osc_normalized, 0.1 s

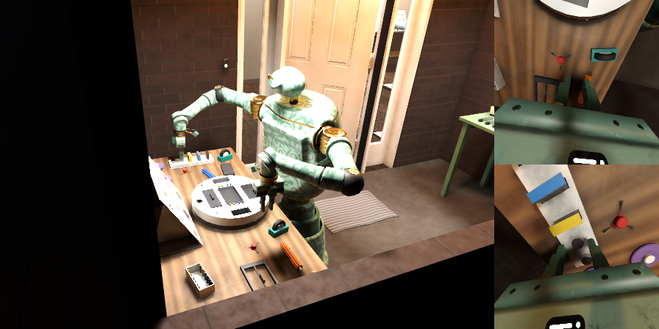R 404 -525 57, 1 0 -100, 47 88 0, 42. L 442 252 179, 0 0 -100, -97 25 0, 24. Base. Camera 1227 1141 1022, -53 -69 -49, -80 60 3

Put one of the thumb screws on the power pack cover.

[0.005, 0.005, -0.035, 0.000, 0.000, 0.000, 0.23, 0.000, 0.000, 0.000, 0.000, 0.000, 0.000, 0.57, 0.000, 0.000, 0.000]
